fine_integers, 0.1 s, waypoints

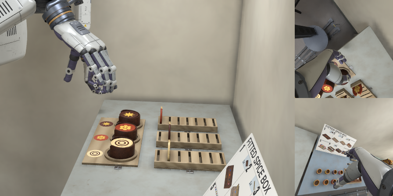R 586 -215 1217, 0 0 -100, 100 0 0, 96, tips 15 -12 123, 21 106 124, 4 106 125, -13 107 122, -28 104 102. L 192 521 938, 78 29 -56, 51 21 83, 45, tips 15 -17 124, 24 -77 125, 6 -77 125, -10 -40 66, -21 -39 60. Base. Camera 1105 -1005 1511, -40 85 -33, 90 44 2
58644,-21528,121681,-22207,-22215,-8,9600,1496,-1203,12307,2111,10564,12424,396,10633,12533,-1254,10668,12163,-2814,10436,10223,19232,52079,93762,13357,19649,10387,4550,1481,-1656,12436,2396,-7708,12509,645,-7704,12512,-1006,-4023,6602,-2145,-3886,5956,0,0,0

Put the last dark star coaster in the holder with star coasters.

58625,-21545,121561,-22213,-22216,1,9600,1492,-1200,12307,2112,10562,12425,393,10631,12533,-1256,10666,12164,-2815,10434,10224,18315,52995,94108,13360,19651,10396,4487,1490,-1660,12438,2392,-7714,12506,641,-7711,12508,-1009,-4022,6612,-2067,-3900,5905,-10,26,4
